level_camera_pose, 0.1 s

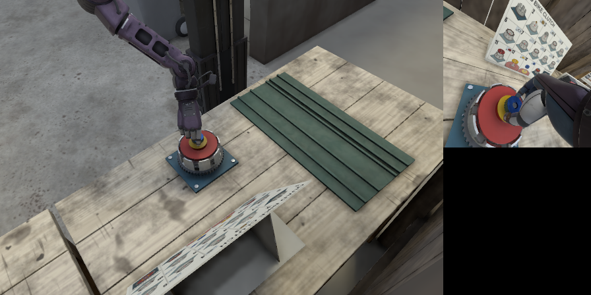R -106 668 579, 0 100 1, 12 1 -99, 22, tips 14 15 105, 12 63 106, 5 38 59, -9 34 52, -18 33 47. Base. Camera 792, -4 78 62, 100 5 0
R474667395500600501512501401022t500500500i500500500m500500500r500500500l500500500 B500500500

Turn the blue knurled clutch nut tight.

R474667395500600501512501401025t489499500i510500500l501500499
